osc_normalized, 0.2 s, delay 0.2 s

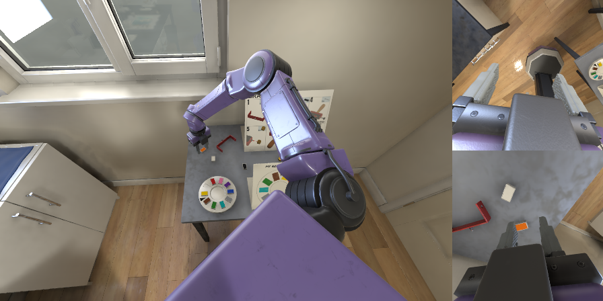R 550 -288 78, -1 0 -100, 4 100 0, 39. L 468 310 437, 0 0 -100, 0 -100 0, 94. Base. Head -42 54. Camera 105 -49 735, 44 -39 -81, -67 -74 0

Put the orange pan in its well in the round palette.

[0.015, -0.011, -0.063, -0.002, 0.000, 0.028, 0.17, 0.000, 0.000, 0.000, 0.000, 0.000, 0.000, -1.00, 0.000, 0.000, 0.000, 0.000, 0.000]
